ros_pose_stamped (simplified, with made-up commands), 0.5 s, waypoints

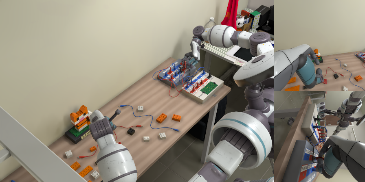R 769 -400 74, 36 73 -58, -86 50 10, 0, tips 24 44 133, 28 69 136, 8 56 79. L 637 401 277, 1 -58 -82, -100 0 -1, 6, tips 24 -39 133, 26 -77 135, 9 -54 93. Camera -244 1157 1560, 50 -54 -68, -74 -67 -1
right_pose: {position: {x: 0.7692, y: -0.3997, z: 0.0745}, orientation: {x: -0.422, y: 0.782, z: 0.268, w: 0.373}}
right_gripper: {position: 0.0000}
right_thumb: {thumb_x: 0.0239, thumb_y: 0.0438, thumb_z: 0.1334}
right_index: {index_x: 0.0275, index_y: 0.0689, index_z: 0.1358}
right_middle: {middle_x: 0.0084, middle_y: 0.0556, middle_z: 0.0790}
left_pose: {position: {x: 0.6374, y: 0.4007, z: 0.2767}, orientation: {x: 0.673, y: -0.675, z: 0.216, w: 0.212}}
left_gripper: {position: 0.0063}
left_thumb: {thumb_x: 0.0239, thumb_y: -0.0387, thumb_z: 0.1328}
left_index: {index_x: 0.0264, index_y: -0.0769, index_z: 0.1351}
left_middle: {middle_x: 0.0089, middle_y: -0.0539, middle_z: 0.0927}

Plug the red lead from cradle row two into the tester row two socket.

right_pose: {position: {x: 0.7685, y: -0.4023, z: 0.0709}, orientation: {x: -0.418, y: 0.779, z: 0.275, w: 0.378}}
right_thumb: {thumb_x: 0.0248, thumb_y: 0.0481, thumb_z: 0.1313}
right_index: {index_x: 0.0282, index_y: 0.0648, index_z: 0.1337}
right_middle: {middle_x: 0.0084, middle_y: 0.0551, middle_z: 0.0790}
left_pose: {position: {x: 0.6371, y: 0.4008, z: 0.2767}, orientation: {x: 0.673, y: -0.675, z: 0.217, w: 0.212}}
left_gripper: {position: 0.0062}
left_thumb: {thumb_x: 0.0239, thumb_y: -0.0388, thumb_z: 0.1328}
left_index: {index_x: 0.0264, index_y: -0.0768, index_z: 0.1352}
left_middle: {middle_x: 0.0089, middle_y: -0.0540, middle_z: 0.0928}
